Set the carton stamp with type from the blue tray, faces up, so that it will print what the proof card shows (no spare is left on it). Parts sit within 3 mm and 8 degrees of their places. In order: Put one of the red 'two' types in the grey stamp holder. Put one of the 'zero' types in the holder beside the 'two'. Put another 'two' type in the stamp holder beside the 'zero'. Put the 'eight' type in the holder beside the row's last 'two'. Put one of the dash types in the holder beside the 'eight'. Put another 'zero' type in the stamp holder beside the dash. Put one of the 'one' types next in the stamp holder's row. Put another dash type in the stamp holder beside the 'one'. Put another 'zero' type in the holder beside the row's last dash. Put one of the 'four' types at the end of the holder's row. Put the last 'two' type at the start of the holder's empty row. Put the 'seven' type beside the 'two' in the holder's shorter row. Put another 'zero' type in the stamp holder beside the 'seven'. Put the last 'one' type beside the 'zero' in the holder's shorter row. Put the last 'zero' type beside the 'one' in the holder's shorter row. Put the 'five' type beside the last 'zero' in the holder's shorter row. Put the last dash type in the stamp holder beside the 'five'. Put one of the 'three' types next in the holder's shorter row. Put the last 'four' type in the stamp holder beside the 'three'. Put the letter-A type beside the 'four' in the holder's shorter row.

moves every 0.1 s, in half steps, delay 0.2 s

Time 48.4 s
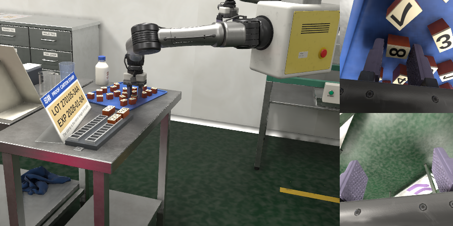C520 R580570778500600500586500551094e660534774 L467637675500600500402500518035e481558601

L500500500
hold
L500500500500500500496
L500500500
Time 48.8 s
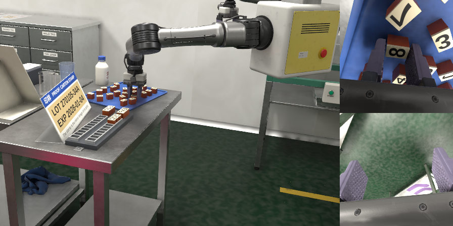C520 R580570778500600500586500551094e660534774 L467637675500600500402500518031e481558601

L500500500500500500496
hold
L500500500500500500496
hold
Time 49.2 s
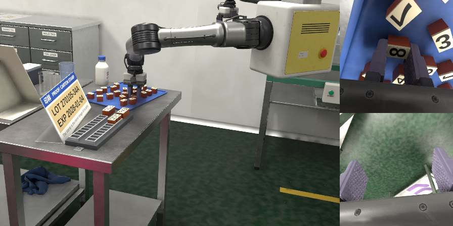C520 R580570778500600500586500551094e660534774 L467637675500600500402500518027e481558601

L500498500
L500496500
L500484500
L500466500
L499448494500498500500
L497440483500496500500
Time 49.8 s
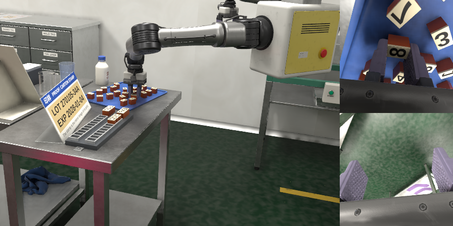C520 R580570778500600500586500551094e660534774 L467635675500600500402500518026e481558601

L494446461500486500500
L490462438499470498500
L487482419499450498500
L486492414500432500500
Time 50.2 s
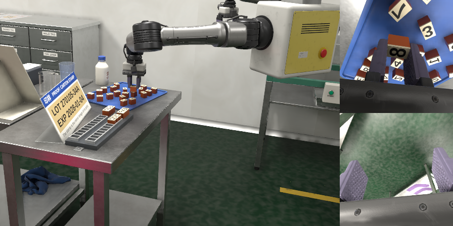C520 R579569778500600500586500551094e660534774 L466624671499600500401499514026e483555594

L486498414500418500500
L485500415500410500500
L485502415500408500500
L485500415500408500500e538496441
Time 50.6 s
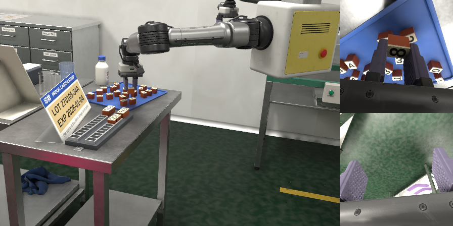C520 R580570778500600500586500551094e660534774 L463622654500600500405500469026e489554580

Re500500500 L486500414500408500500e539502442
L486500414500408500500
L485500415500408500500
L484502414499406498500
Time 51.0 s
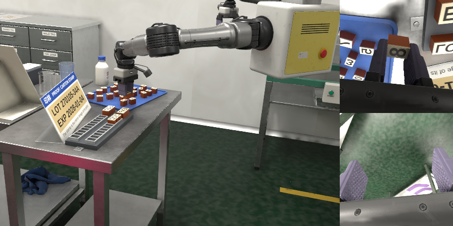C520 R580570778500600500586500551094e660534774 L460622637500600500443500418026e497553567

L484500414500406500500e542498457
L486500414500408500500e540500458
L486500414500408500500e538502462
L485500415500408500500e535500466
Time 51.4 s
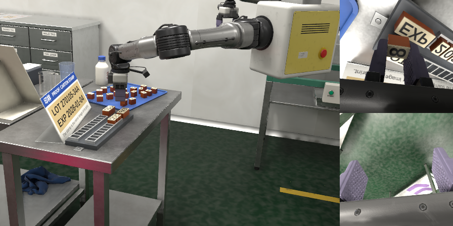C520 R579570778500600500586500551094e660534774 L457622617500600500515500401026e505552557

L485500415500408500500e535500466
L486500414500410500500e532500473
L486502414500418500500e531500474
L486504417498434501500e528500478
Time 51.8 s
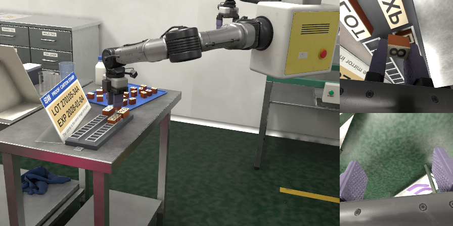C520 R580569778500600500586500551094e660534774 L454622599500600500572500430026e513552550

L487510426498452501500e520502483
Re498500501 L491518444500472500500e514506492
L495520465500486500500
hold
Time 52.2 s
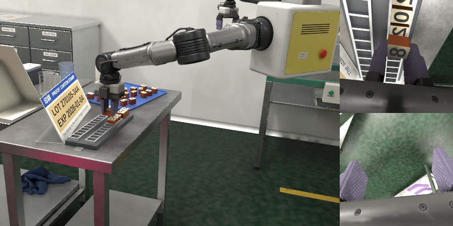C520 R580570778500600500586500551094e660534774 L451623583500600500594500467026e519552545

hold
L500498500
hold
hold
L500514500
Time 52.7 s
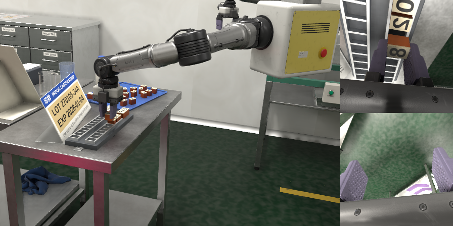C520 R580570778500600500586500551094e660534774 L451625580500600500596500471026e519553545

L500526500
L500528500
L500522500
L500518500
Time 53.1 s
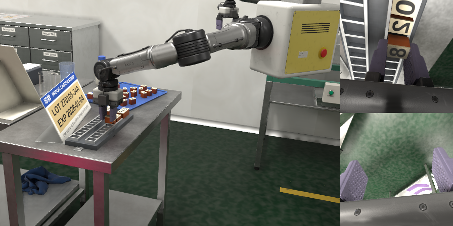C520 R580570778500600500586500551094e660534774 L451629580500600500596500470026e519553545

L500516500
L500512500
L500508500
L500504500
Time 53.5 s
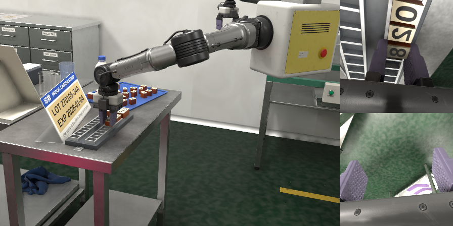C520 R580570778500600500586500551094e660534774 L451632580500600500596500470026e518554546

hold
L500502500
hold
L500502500500498500510
L500502500500498500509
L500502500500500500500
hold
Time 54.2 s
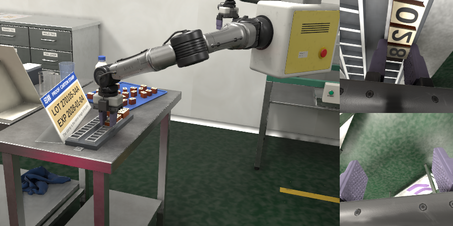C520 R579570778500600500586500551094e660534774 L451633580500600500596500471026e517554546

L500496500
L501478502
L498458508
L487454543500498500500e488496507
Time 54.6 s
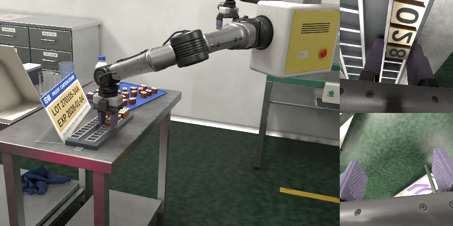C520 R580570778500600500586500551094e660534774 L451633580500600500596500471035e517554546

Re502496499 L479462584500496500500e463502528
L472478617500492500500e439508550
L468490626500488500500
L467500629500488500500
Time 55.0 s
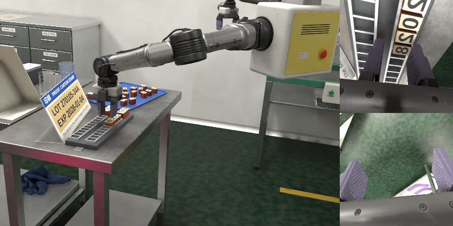C520 R580570778500600500586500551094e660535774 L449626585500600500596500472035e515553548

L469500628500488500500
L467500629500486500500
L469500631500486500500
L469500631500486500500
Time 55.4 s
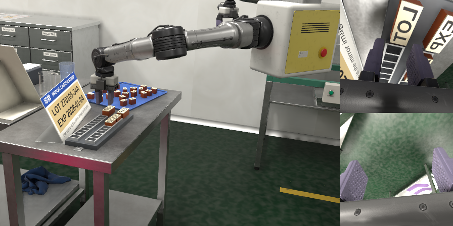C520 R580570778500600500586500551094e660533774 L442624614500600500598500480035e500553563

L469500628500486500500
L467498629501486502500
L467498629501488502500
L469500631500488500500
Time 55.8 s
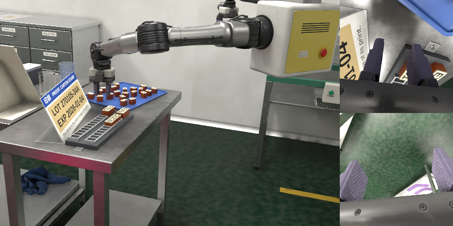C520 R580570778500600500586500551094e660533774 L435624641501600499600499490035e487554583

L469502628500488500500e474504627
L470508622501488502500e482508629
L472514610501490502500e494514622
L482530577e502522593
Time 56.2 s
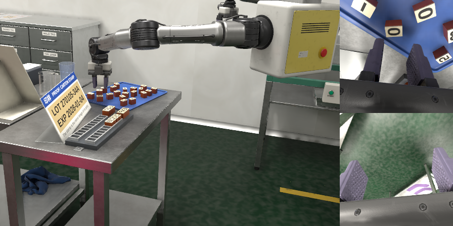C520 R579570778500600500586500551094e660534774 L429624668501600499600499500035e480555608

L490536541500496500500e504522559
L496526512e505510523
Le501504506
L497500499
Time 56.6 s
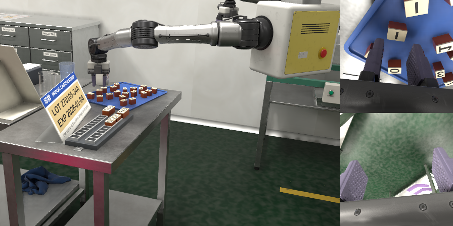C520 R579569778500600500586500551094e660534774 L425629685501600500600499505035e479559629

hold
L500504500
L500516500
L500528500
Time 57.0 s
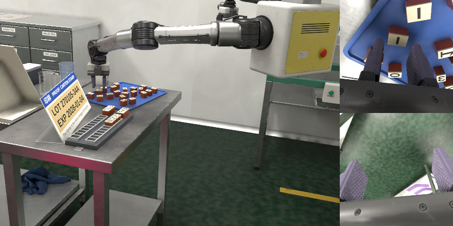C520 R579569778500600500586500551094e660534774 L425630685501600500600500505035e479560630

L500532500
L500526500
L500516500
hold
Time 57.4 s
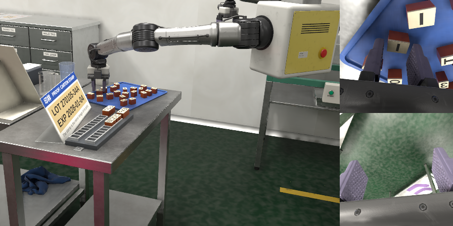C520 R580570778500600500586500551094e660534774 L425635685501600500600499505035e480562631

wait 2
L500498500500500500496
hold
L500500500
hold
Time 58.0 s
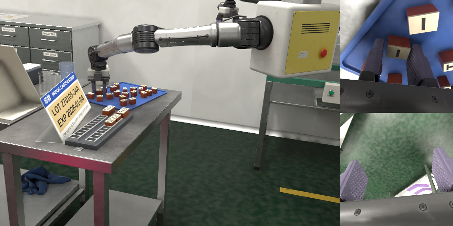C520 R580570778500600500586500551094e660534774 L425637685500600500600500505035e480563632

L500500500500500500496
L500500500
L500500500500500500496
hold
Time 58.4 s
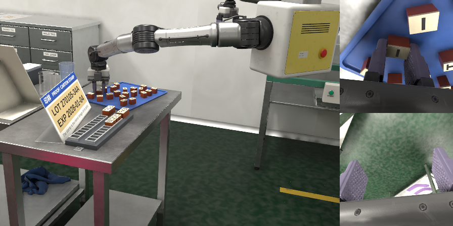C520 R580570778500600500586500551094e660534774 L425637685501600500600500505028e480563632

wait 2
L500498500500500500496
L500496500
L500484500
L500466500
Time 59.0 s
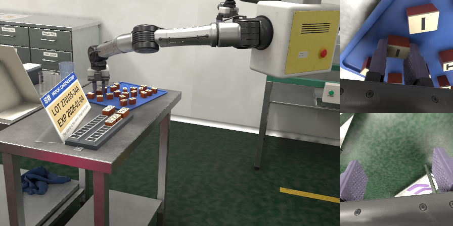C520 R580570778500600500586500551094e660534774 L425637685501600500600500505026e480563632

L500448493
L503438479500502500500
L510444449500504500500
L520462412500506500500e500470394
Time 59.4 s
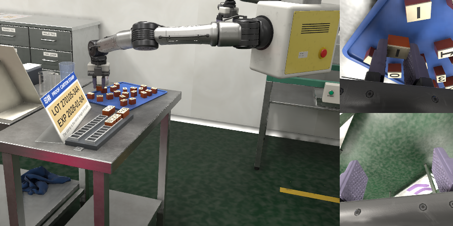C520 R580569778500600500586500551094e660534774 L425629684500600500600500505026e479560629

L526482383500506500500e509478374
L528496372499510498500e522486369
L528500372499512498500
L529502373501512497500
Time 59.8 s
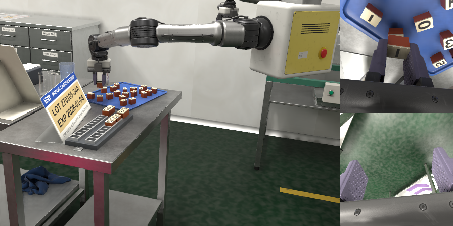C520 R579570778500600500586500551094e660534774 L428622669500600500600500501026e480554609

L528500372500512500500
L527500370500514500500
L528500372500514500500
L528502372499512498500
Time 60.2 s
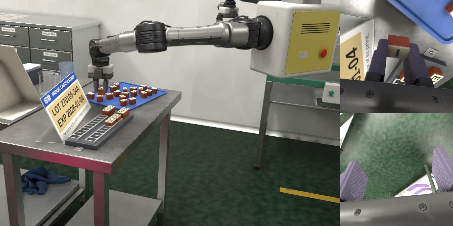C520 R580569778500600500586500551094e661534774 L434622643500600500600500493026e487554584

L528502372499512498500e565504412
L528500372500512500500e567506415
L527500374500512500500e572504422
L528500372499512498500e568498431
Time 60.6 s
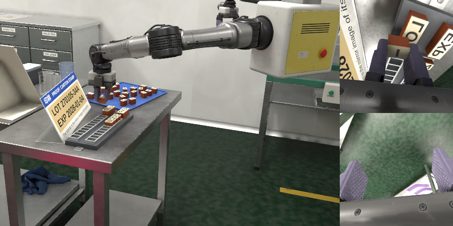C520 R579570778500600500586500551094e661534774 L440622613500600500598500482026e499554564

L527502377500512500500e567498441
L526506383500510500500e563500449
L522512404500508500500e548498463
L514520432e529504479
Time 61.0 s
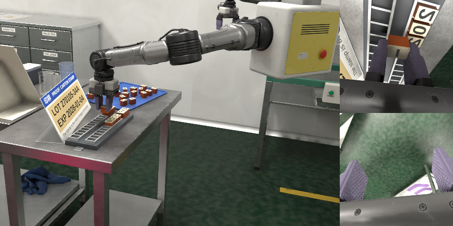C520 R579569778500600500586500551094e660534774 L446622587500600500597500474026e513554550

L507516462
L501508487500502500500
hold
hold
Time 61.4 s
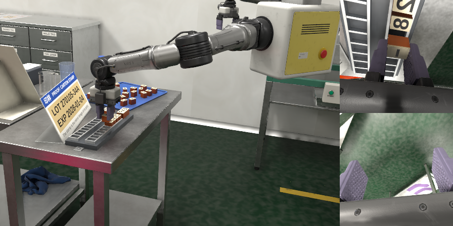C520 R580569778500600500586500551094e660534773 L449625575500600500596500471026e520554544

L500500500
L500508500
L500522500
L498528501
L499526503
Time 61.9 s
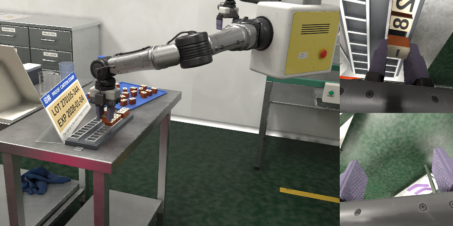C520 R580570778500600500586500551094e660534773 L449625575500600500596500470026e520555544

L501520502
L500516500
L500516500
L498512501
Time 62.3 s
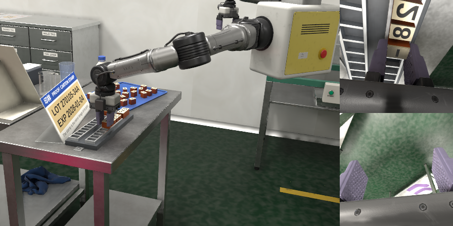C520 R580570778500600500586500551094e660534773 L449631575500600500596500471026e519555545

L500506500
hold
hold
L499506498498498501510
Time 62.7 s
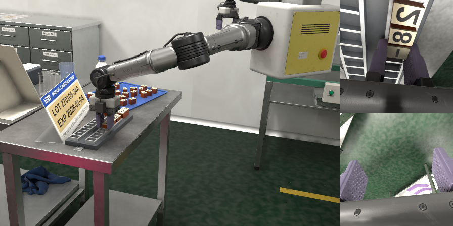C520 R580570778500600500586500551094e660534773 L449633575501600500596499470026e518556546

L499506498498498501509
hold
L500504500500500500500
hold
hold
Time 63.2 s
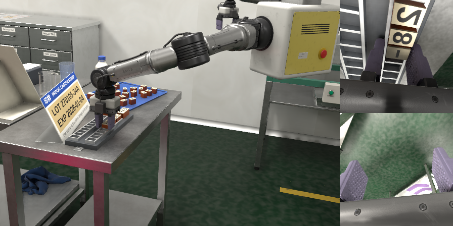C520 R580570778500600500586500551094e660534774 L449634575500600500596500471035e518556546

L500488500
L499464503
L498452527500506500500
L495456571500516500500e484496512
